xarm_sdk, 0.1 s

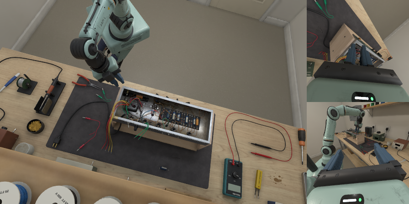R 319 -81 333, -20 98 -7, 98 20 9, 94. L 164 565 223, -38 21 -90, -90 13 42, 18. Camera 316 930 906, -31 -28 -91, -85 52 13
right.set_servo_cartesian([318.8, -80.8, 333.0, 128.5, -83.5, 153.2])
right.set_gripper_position(850)
left.set_servo_cartesian([164.4, 565.1, 223.1, 155.2, 8.1, -102.0])
left.set_gripper_position(162)

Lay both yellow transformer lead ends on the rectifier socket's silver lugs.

right.set_servo_cartesian([318.9, -80.8, 333.0, 128.4, -83.5, 153.3])
left.set_servo_cartesian([210.9, 587.5, 214.7, 142.3, 7.5, -122.3])
left.set_gripper_position(135)
